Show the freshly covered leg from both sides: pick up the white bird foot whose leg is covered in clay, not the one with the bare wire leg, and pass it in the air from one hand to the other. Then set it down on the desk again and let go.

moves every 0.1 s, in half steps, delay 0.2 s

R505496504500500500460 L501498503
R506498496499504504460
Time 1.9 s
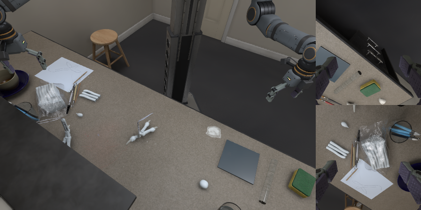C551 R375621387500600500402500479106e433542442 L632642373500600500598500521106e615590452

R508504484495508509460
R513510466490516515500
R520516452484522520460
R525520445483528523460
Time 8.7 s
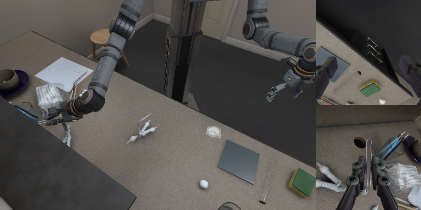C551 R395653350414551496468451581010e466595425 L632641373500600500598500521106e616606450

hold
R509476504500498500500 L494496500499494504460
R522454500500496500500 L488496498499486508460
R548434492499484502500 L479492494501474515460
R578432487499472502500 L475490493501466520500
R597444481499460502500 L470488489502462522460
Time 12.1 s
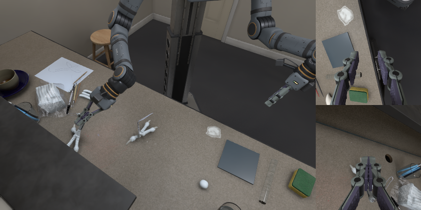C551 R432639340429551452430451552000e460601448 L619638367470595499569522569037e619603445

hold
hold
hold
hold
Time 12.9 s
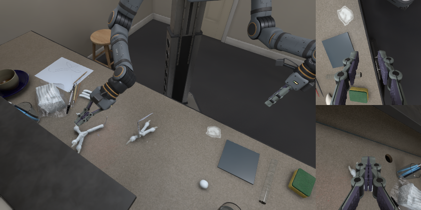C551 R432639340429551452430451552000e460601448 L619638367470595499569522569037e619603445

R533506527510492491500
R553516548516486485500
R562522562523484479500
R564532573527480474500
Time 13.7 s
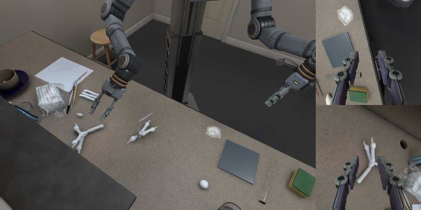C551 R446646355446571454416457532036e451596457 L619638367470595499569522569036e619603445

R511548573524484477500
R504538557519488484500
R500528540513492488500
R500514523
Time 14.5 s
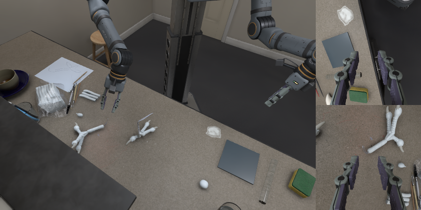C551 R449658372467587463406469511036e436577461 L619638367470595499569522569036e619603445

R499510491502504505500
R501524479505508508500
R502542467507512509500
R504552461509512510500
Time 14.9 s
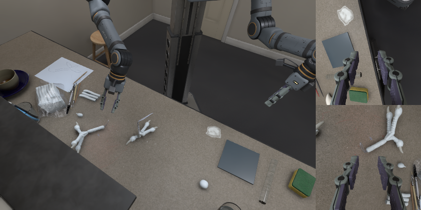C551 R448659371466587465406468512036e437578461 L619638367470595499569522569036e619603445

R498556465507510509500
R495550473504506506464
R490536486
R491522495499502502500
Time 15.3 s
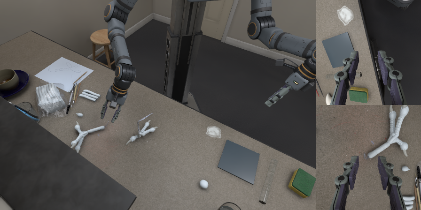C551 R448669365459587472409462516036e454598459 L619638367470595499569522569036e619603445

R494510500
R497504501
R500500500
hold
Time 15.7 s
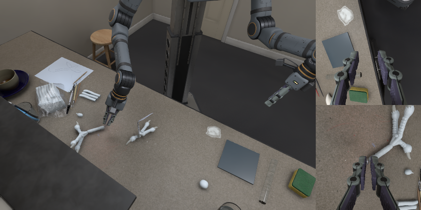C551 R446673363458586472409461517002e459602457 L619638367470595499569522569037e619603445

hold
hold
R502486484
R503472465
R508452434501500498500
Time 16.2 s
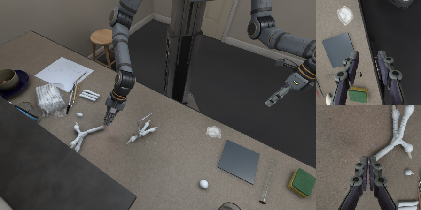C551 R446673363458586472409461517002e460602456 L619638367470595499569522569036e619603445

R515440416501500496500 L502498501500498500508
R531432405501500492500 L496496500503494503500
R549434405501500485500 L487492500505488508500
R568440410504500478500 L477488498508478514500
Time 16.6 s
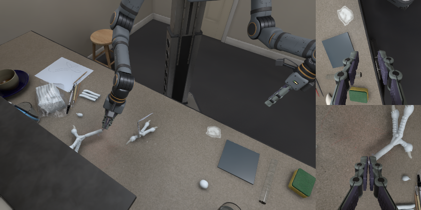C551 R447667353459587473409463517002e462602448 L619638367470595499569522569037e619603445

R583444416505502470500 L471486498511470517500
R598452426507502464500 L465484496514466520500
R608458434507502460500 L463482495515466523500
R612462440507502458500 L462482494517466523500
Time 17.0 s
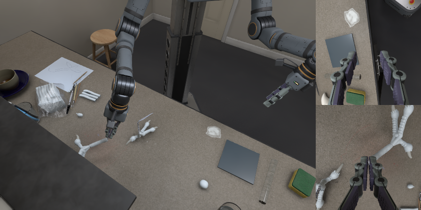C551 R458657336470592476405474517002e471601432 L615636366464593499559523577044e619602444

R613462444508502456500 L463482495518464522500
R613462450508502456500 L463482495519466522500
R615464460508502456500 L463480495520466520500
R617464473508502456500 L462480494522468521500
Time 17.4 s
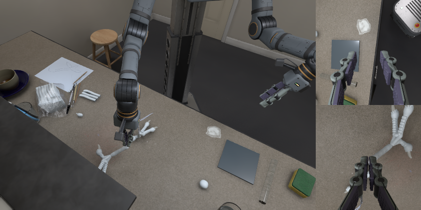C551 R477650325495598482402498518002e480596417 L608634365452588499538521590044e618601443

R618464489508502456500 L461482496524468522500
R619462508510504457500 L463482497524468522500
R618462527510504457500 L463482497524470522500
R617464548509502459500 L463482495526470521500
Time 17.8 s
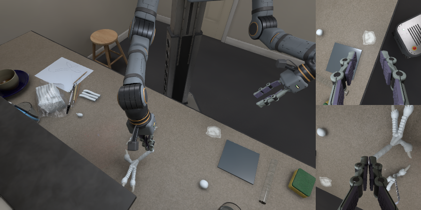C551 R498645319521597488405523520002e487590408 L602631363442581500516512598044e618600442

R613468564509502459500 L463482495528472521500
R609468573508502460500 L463480495528472521500
R610470578508502460500 L463482495528472521500
R608470581508502460500 L465482496529474519500
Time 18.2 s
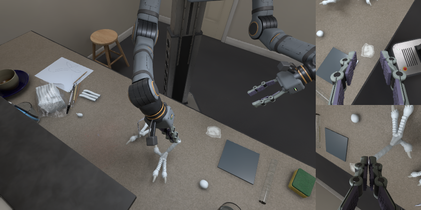C551 R521638327547588493415548524002e489596413 L594627361430572501495494600045e617599440

R608470581508502460500 L465482496531474520500
R606468581508502460500 L465482496531476520500
R605470578510502461500 L465482496532476518500
R595472572509502465500 L470484495530480518500
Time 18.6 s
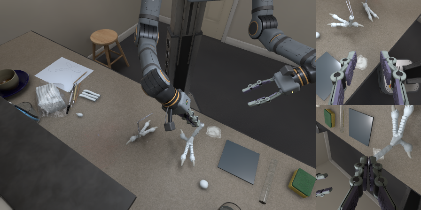C551 R537633338564577496427563528002e490602421 L588625360423564501483477596044e616599439

R583476563508500469500 L474486496527482514500
R563480549505500476500 L480488497519488511500
R542486535504500484500 L485492501514492508500
R522492521 L493494502507496505500
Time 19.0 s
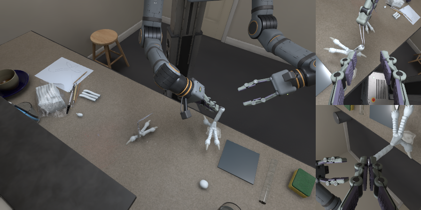C551 R554628351579561499442575532002e494608431 L583622359416554502474457587045e615598438

R509496510501500496500
hold
hold
hold
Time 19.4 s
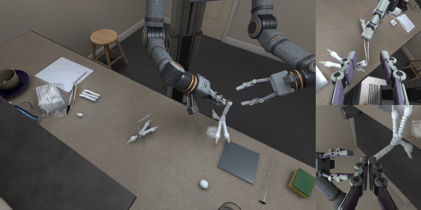C551 R560627355583556500447578533002e497610434 L581621358414551502473451583045e615598437

hold
R499498504501500498500
L500496504
L500496506
hold
